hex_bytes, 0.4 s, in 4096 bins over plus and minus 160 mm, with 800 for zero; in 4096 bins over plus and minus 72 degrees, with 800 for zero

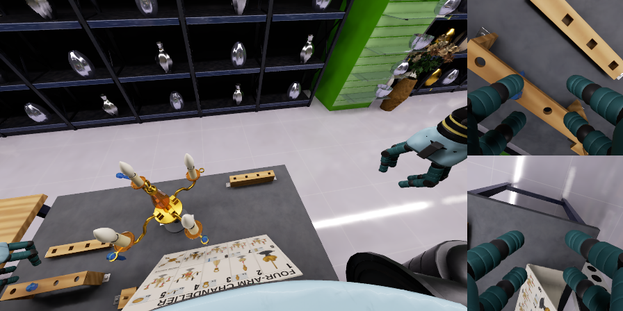R 423 337 225, 0 100 0, 44 0 -90, 33, tips 18 -25 131, 19 24 131, -19 24 131, -19 -24 131. L -616 560 48, 0 100 0, 64 -1 77, 34, tips 18 25 131, 19 -25 131, -19 -25 131, -19 25 131. Base. Head -10 50. Camera 738, 0 77 64, 100 0 0

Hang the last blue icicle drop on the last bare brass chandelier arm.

7FB8037FE800800800B3F8008008008008008008008008008008008007C16B9841800800800B1F800800800800800800800800800800800800800800800800800
